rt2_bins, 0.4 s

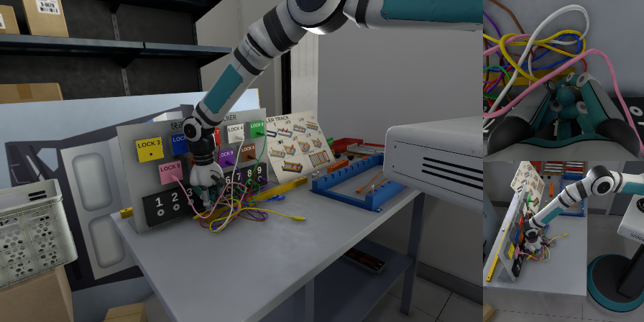R 583 433 49, 7 -6 -100, 60 80 0, 25, tips 0 17 121, 6 0 143, -15 -21 75, 12 -15 97, -5 0 143. Base. Camera -130 504 386, 94 -23 -27, -26 -96 -7

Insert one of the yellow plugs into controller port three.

0 128 128 136 128 128 128 203 128 127 130 128 128 128 128 128 128 128 128 128 128 128 128 128 128 128
